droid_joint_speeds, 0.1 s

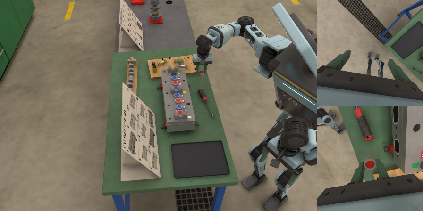R joints 123 118 -96 123 -93 91 -57, 245 -565 113, 1 0 -100, 88 -48 1, 34. L joints 130 32 -72 79 -83 116 -130, 550 212 338, 0 0 -100, 0 -100 0, 110. Torso joints 402. Base. Camera 1160 445 1229, -35 -59 -72, -84 54 -4

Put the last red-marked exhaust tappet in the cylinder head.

[0.10, -0.34, 0.62, -0.33, 0.32, 0.66, 0.02, 1.00, -0.03, 0.00, -0.01, 0.00, -0.01, -0.02, -0.01, 0.00, 0.010, 0.000, 0.000, 0.00]
